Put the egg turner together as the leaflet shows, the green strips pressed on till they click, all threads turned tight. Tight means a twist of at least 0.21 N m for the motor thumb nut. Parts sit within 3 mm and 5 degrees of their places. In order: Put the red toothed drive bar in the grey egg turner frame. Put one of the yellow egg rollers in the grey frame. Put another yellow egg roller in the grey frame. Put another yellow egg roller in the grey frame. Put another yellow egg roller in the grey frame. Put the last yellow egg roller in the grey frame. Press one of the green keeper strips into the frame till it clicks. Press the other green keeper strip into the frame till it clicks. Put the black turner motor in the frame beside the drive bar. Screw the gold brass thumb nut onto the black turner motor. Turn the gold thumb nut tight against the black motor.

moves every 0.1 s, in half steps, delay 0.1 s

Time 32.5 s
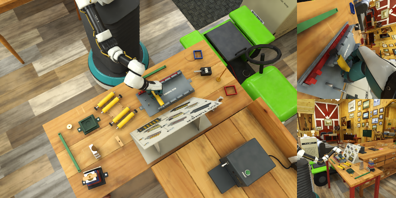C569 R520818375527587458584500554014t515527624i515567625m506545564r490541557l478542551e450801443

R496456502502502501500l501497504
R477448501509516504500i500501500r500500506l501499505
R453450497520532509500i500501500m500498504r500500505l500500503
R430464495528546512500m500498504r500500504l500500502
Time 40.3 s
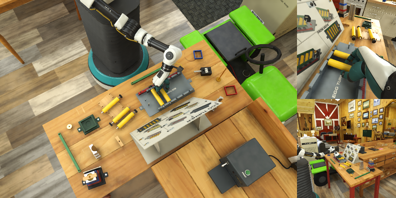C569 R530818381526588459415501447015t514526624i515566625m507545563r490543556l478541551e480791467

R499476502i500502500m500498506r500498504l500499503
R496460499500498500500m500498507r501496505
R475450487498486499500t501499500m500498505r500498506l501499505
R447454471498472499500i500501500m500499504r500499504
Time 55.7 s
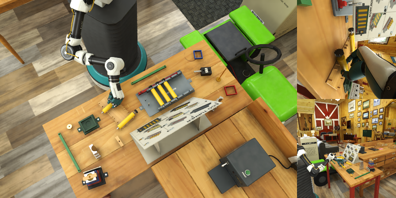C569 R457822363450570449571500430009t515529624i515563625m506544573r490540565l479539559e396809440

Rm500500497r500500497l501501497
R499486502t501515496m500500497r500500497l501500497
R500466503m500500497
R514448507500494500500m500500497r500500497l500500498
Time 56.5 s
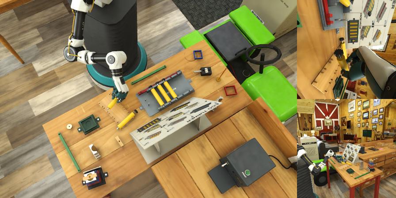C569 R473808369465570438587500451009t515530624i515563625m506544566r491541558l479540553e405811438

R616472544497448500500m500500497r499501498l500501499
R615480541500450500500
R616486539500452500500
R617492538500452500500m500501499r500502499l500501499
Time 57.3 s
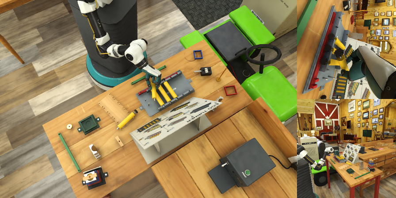C569 R521804384510569428599501515009t515530624i515563625m506545562r490543556l478542551e448819453

R611504540503450500500
R600510538503454500500
R585520532503460500500
R558528521503470500500
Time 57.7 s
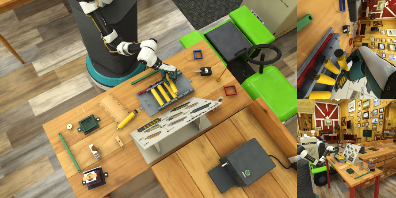C569 R544807392533570437588500547009t515530624i515563625m506545562r490543556l478542551e460813454

R528534512502484501500
R509526504500494500500
R499512502
hold
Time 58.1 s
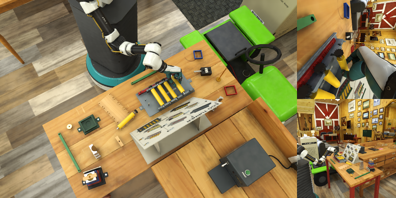C569 R549813393537571440585500553009t515530624i515563625m506545562r490543556l478542551e461813455

hold
hold
R497508500
R497520500500502500500
R497524500
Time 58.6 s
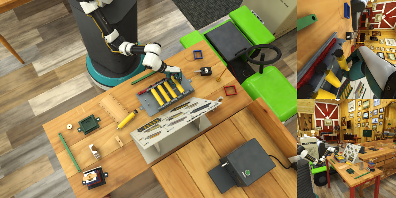C569 R548815393537571440585500553009t515530624i515563625m506545562r490543556l478542551e460814455

R499520502
R499510502
hold
hold
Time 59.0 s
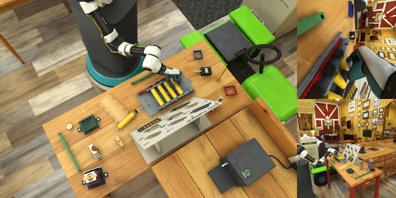C569 R548818393537571440585500552009t515530624i515563625m506545562r490543556l478542551e459815456

Rt501511497i502490497
R500498503t500504499i500497499
Rt500499500i500501500
Rt500497500i500503500
Rt500496500i500504500
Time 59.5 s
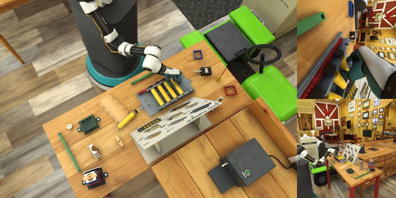C569 R548818393537571440585500552011t515529624i515564625m506545563r490543556l478542551e459815456

Ri500503500
Rm500499503r500499502l500499501
Ri500501500m500499506r500497504l501497503
R498492503r500498506l501498505
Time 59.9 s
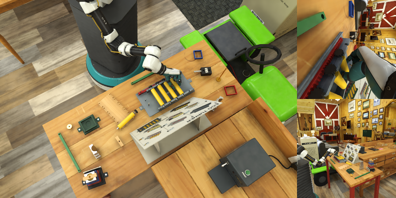C569 R548819393537571440585500552016t515525624i515568625m506544564r490543557l478541551e459815456

R498474503m500499505
R496456499500502500500m500500505r500500504l500500503
R477448484498514499500m500499504r500499503l500500503
R454452465498528499500m500500502r500499503
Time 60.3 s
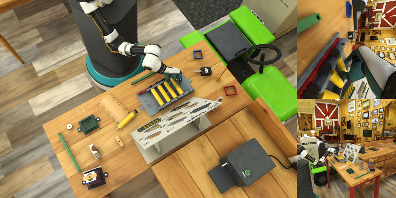C569 R547813392536571439586500551016t515525624i515569625m507543571r490541563l479539556e459814454

R428464445500544500500m500500502r500500502
R415474433500552500500r500500502l500500502
R407484428497558500500
R405488427497558500500m500500501
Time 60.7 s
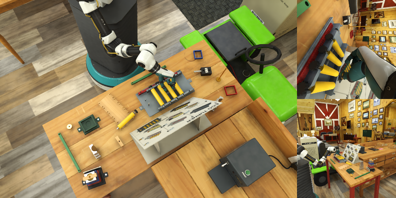C569 R531807379515571431598500521016t515525624i515569625m507543573r490540566l478539559e452815450

R405496427499558502500
R403500425502558501500
R400504423502558501500
R399504425500556500500
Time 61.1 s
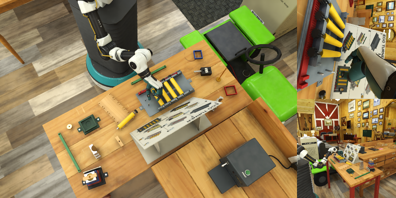C569 R507807361482571432596500474015t515525624i515569625m507543574r490540566l478539560e444813443

R399504428499556502500
R403506433499554502500
R415510443499546502500
R432516455499536502500
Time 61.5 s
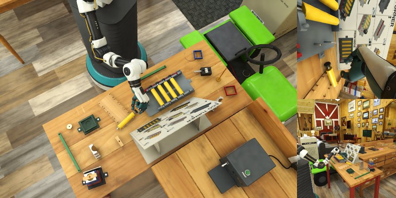C569 R488809347460571443582500443015t515525624i515569625m507543574r490540566l478539560e438810437

R455522471499524502500
R476524486499512502500
R491516499
hold
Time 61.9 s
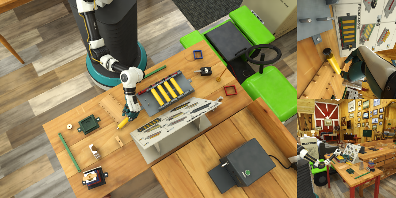C569 R479814342451571449573501431015t515525624i515569625m507543574r490540566l478539560e436809436

hold
hold
R500512500498502499500
R501530498
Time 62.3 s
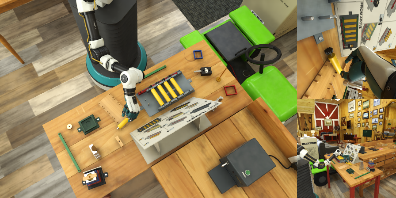C569 R479816342451571449572500431015t515525624i515569625m507543574r490540566l478539560e436810436

R500538500
R499530502
R499516504
hold
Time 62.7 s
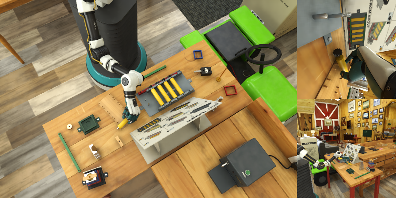C569 R479822341451571449572500430015t515525624i515569625m507543574r490540566l478539560e435812438

R500496503
hold
Rt501505500i500495500
hold
Rt500505500i500495500
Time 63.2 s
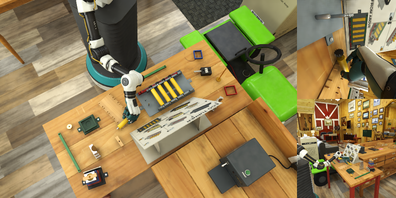C569 R479822341451571449572500431011t515528624i515565626m507543574r490540566l478539560e435812438

Rt500499500i500495500
Rt500504499i500495499r500500499l501500499
Rt501510497i501490497m500500498r500500497l501500497
R499492502t501516495i502487495m500500497
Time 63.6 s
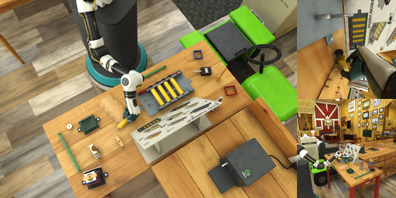C569 R479822341451571449572500431009t515528624i515563625m507543574r490540565l479539559e435812438

R499476504i502488496m500500497r500500497l501500497
R503454507t501515496i502487496m500500497r500500497l501500497
R517432517501492498500m500500497r500500497
R539420532501480498500m500500497r500500497l500500498
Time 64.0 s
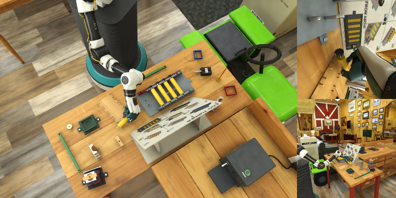C569 R481815343452571448573500432008t515530624i515563625m507543570r490540561l480539555e436810436

R564430555501466498500m500500497r500500497l500500498
R586450572503456500500
R594470578503450500500m500500497r500501498l500501498
R598480580503450500500
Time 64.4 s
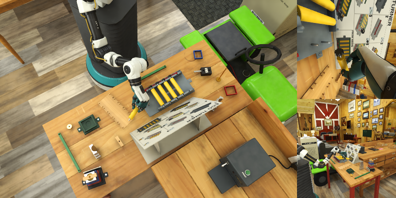C569 R501803357473572436592500461008t515530624i515563625m507543566r491540558l479540552e443811440

R598490580501450498500m500500497r499501498
R601496580501450498500
R601502580500450500500i502486495m500501498r500501499l500501499
R602504578500450500500
